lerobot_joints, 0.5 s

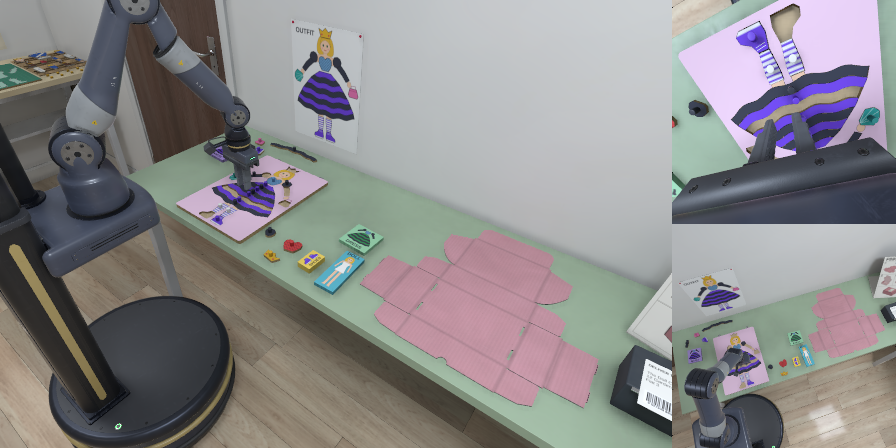R joints 28 38 105 0 37 -23, 395 -179 84, 0 0 -100, 9 100 0, 24. Torso joints 493. Base. Camera -288 -1034 763, 63 47 -61, 61 -79 2
{"j1.pos": 28.1, "j2.pos": 38.0, "j3.pos": 104.7, "j4.pos": -0.1, "j5.pos": 37.4, "j6.pos": -23.0, "grip.pos": 22, "t1.pos": 493.2, "forward.pos": 0.0, "left.pos": 0.0, "turn_left.pos": 0.0}

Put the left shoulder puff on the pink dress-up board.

{"j1.pos": 43.9, "j2.pos": 41.9, "j3.pos": 97.6, "j4.pos": -1.0, "j5.pos": 40.4, "j6.pos": -36.2, "grip.pos": 22, "t1.pos": 493.2, "forward.pos": 0.0, "left.pos": 0.0, "turn_left.pos": 0.0}
